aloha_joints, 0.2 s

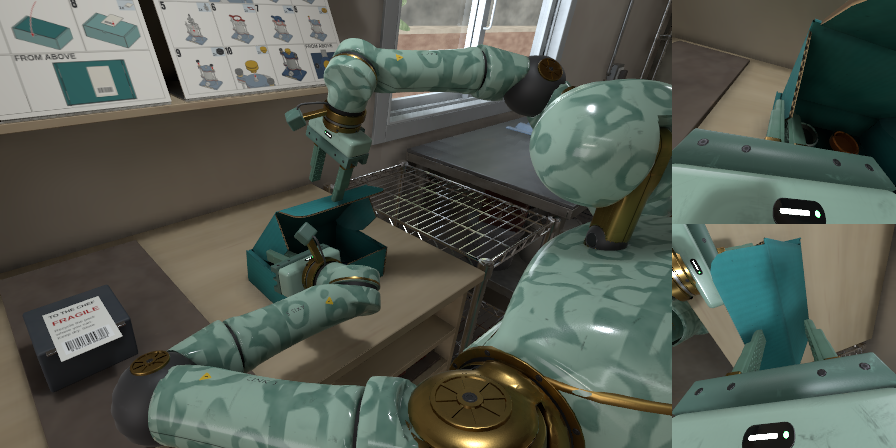R joints 148 2 -113 71 -86 97 -59, 573 10 224, 26 0 -97, 97 0 26, 55. L joints 91 35 -90 129 36 -116 130, 593 110 100, 98 1 -19, 2 -100 2, 2. Torso joints 194. Base. Camera 37 471 521, 65 -59 -47, -66 -75 5
[1.588, 0.608, -1.566, 2.247, 0.620, -2.028, 2.264, 0.02, 2.580, 0.039, -1.967, 1.240, -1.510, 1.695, -1.030, 0.50, 0.194, 0.000, 0.000, 0.000]

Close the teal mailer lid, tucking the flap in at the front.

[1.593, 0.606, -1.551, 2.240, 0.655, -2.034, 2.256, 0.22, 2.548, 0.046, -1.971, 1.261, -1.501, 1.690, -1.017, 0.51, 0.194, 0.000, 0.000, 0.000]
